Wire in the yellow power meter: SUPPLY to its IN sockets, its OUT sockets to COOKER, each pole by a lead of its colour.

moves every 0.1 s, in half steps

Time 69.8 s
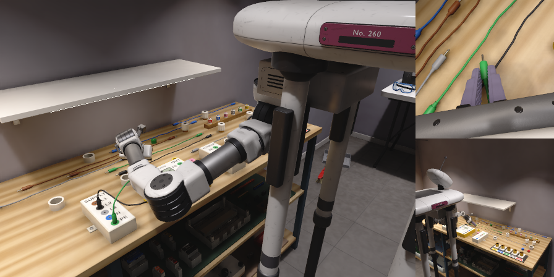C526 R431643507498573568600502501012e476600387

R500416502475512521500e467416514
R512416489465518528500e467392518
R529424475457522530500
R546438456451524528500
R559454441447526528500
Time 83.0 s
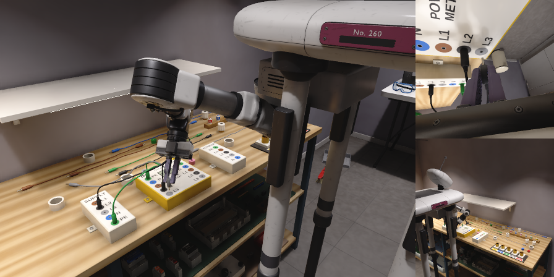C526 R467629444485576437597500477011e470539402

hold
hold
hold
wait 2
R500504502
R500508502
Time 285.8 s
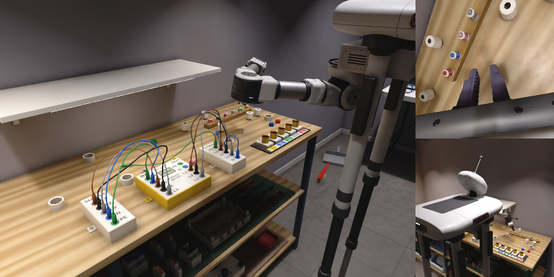C526 R538616594481587545597525493019e528564480

B497544499
B498542500
B497541500
B497540500
B497538500
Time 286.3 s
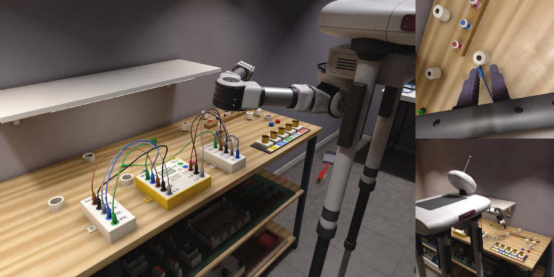C526 R524616578481587545597525493019e513564463

B498535500
B498533500
B498531499
B498528500
B498525500
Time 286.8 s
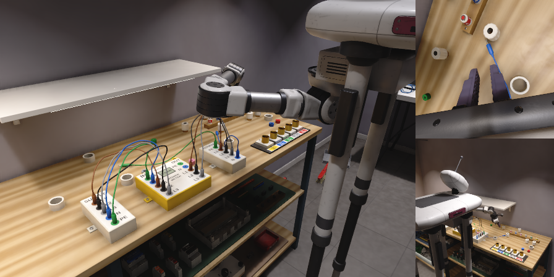C526 R513616566481587545597525492019e501564451

B498522500
B499518500
B499515500
B499512500
B499509500
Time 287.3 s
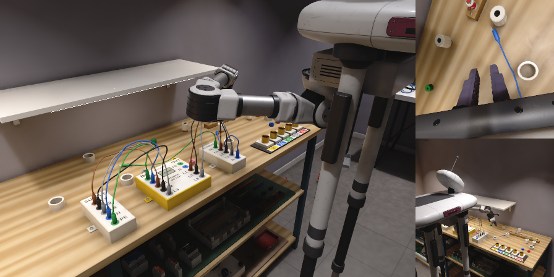C526 R506616558481587545597525492019e495564443

B500505500
hold
hold
hold
hold
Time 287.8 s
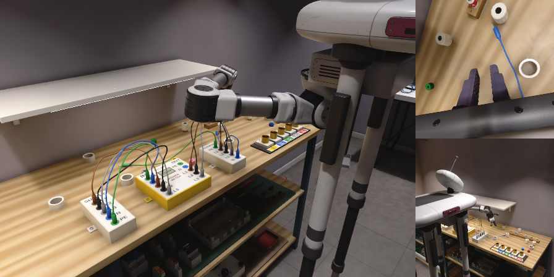C526 R505616557481587545597525492019e494564443

hold
hold
R502496508502496498500
R507494520506492496529
R512508537510486492500
R516528551517480487500
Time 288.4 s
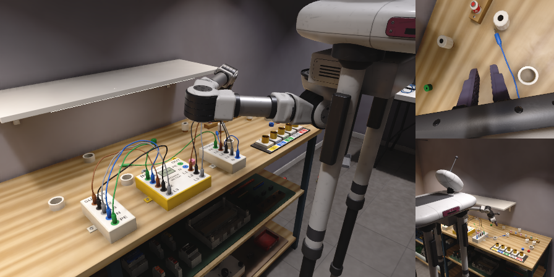C526 R506615560481586547597523497019e493566446

R519548559533484482500
R517558557547492480500
R516564541549498480500
R517566523543502484500
R515562511530502491500
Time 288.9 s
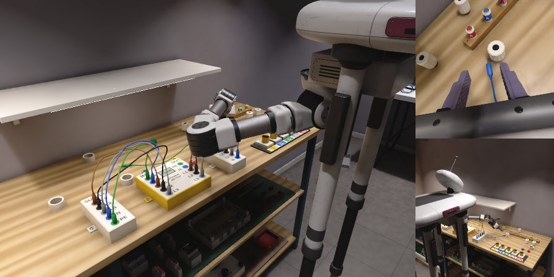C526 R510629573489569571599505511048e496594442

R508554504516502495500
R504534502
R500512500502500500500
hold
hold
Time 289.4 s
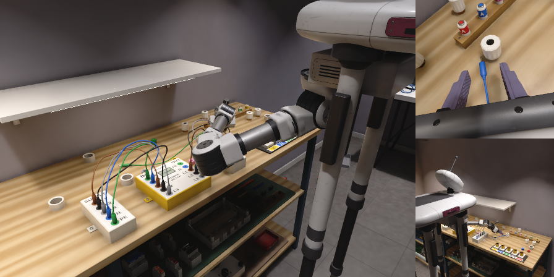C526 R511639574492562578599500510048e500604439

hold
Re496488500
Re484454503
R500502498e474420507
Re475408515
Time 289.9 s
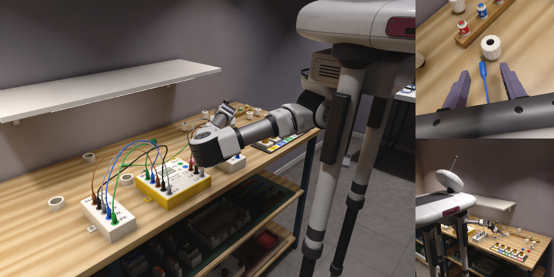C526 R511639574492562578599500510048e497595440

Re479406519
Re483406523
R500500498e489414527
Re493420524
R500500498e497426528
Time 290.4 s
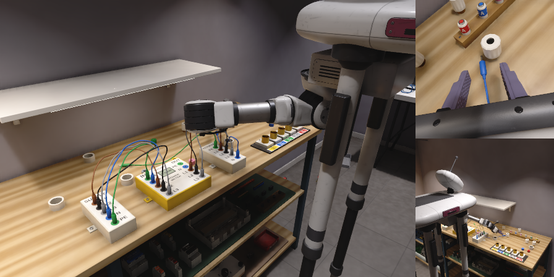C526 R511639574491561579599501510048e493572445

Re499430528
R500502500500500498500e503436532
Re503452524
hold
hold
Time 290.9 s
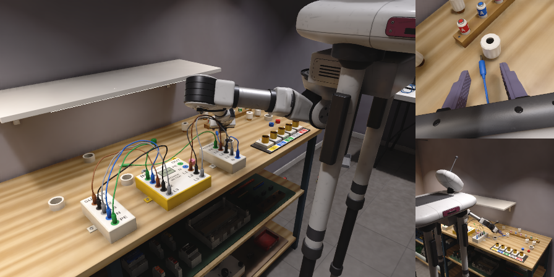C526 R511639574492561579599500510048e493559452

hold
R498502500498500500472
R496504504
R495510512e496520506
R491518522500502500500e494540510
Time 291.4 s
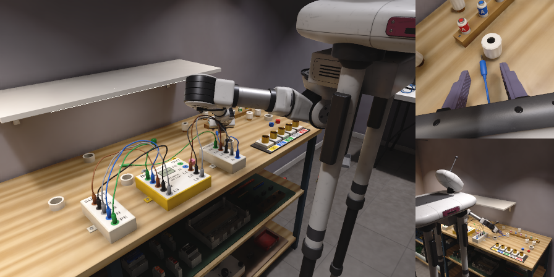C526 R511640575492562578599500510048e493560453

R489524527e495542516
R491524524e495538514
R495524516e497538512
R496522510e498538506
R498522504
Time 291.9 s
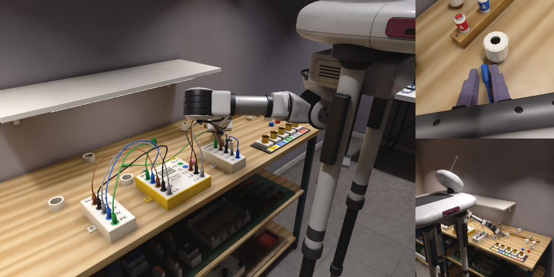C526 R509646580493562578600500510020e492570456

R500514502e500530496
R500508502e498522494
Re500514494
R500504500
hold
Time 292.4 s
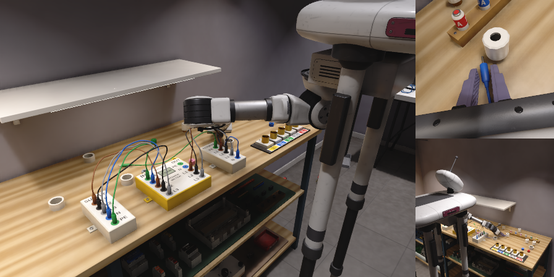C526 R508648580493562578600500510020e492575455

hold
R500504500498502500480
hold
R500504500500500500500
hold
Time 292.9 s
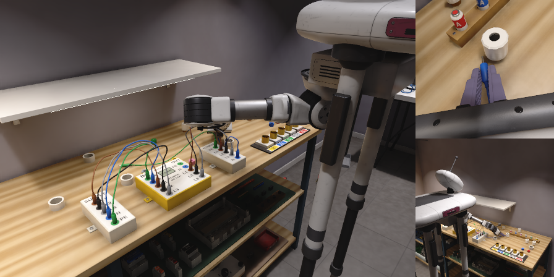C526 R509648581493562578600500509012e492575455

hold
hold
R496490496498498500500e500494494
R491466488496496500500
R485438473494492500500e505442476
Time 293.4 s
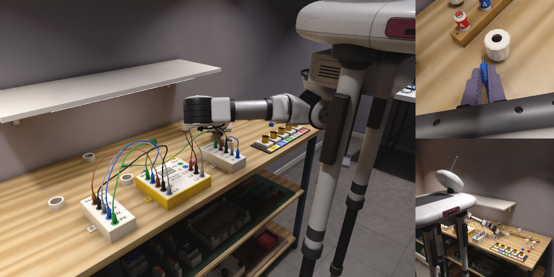C526 R508645579492563578599500510011e492573453

R478416455490486498500e513408467
R469406439486478499500e522380461
R463404430484474499500e534376454
R458408424484470499500e533422436
R454412422482466501500e527470431
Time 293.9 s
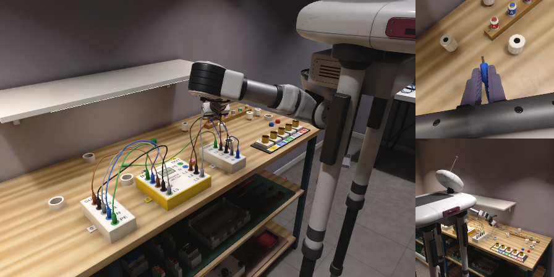C526 R500621563478571567595501530011e498547441

R450416420482464501500e521498431
R448422416482460501500e517510441
R442430413482456499500e522492451
R436440411484454497500e520494455
R430448407488452495500e520498457
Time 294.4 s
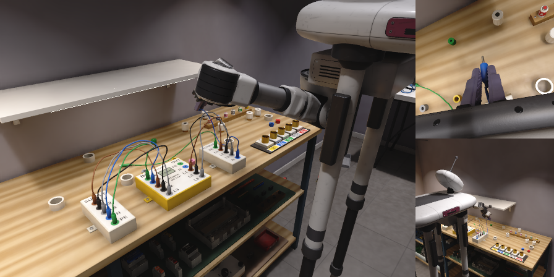C526 R486602541459581543579508561011e504546426

R427460403494450490500
R425472399497448484500
R427484395501446480500
R433496395503446474500
R439512395504448466500
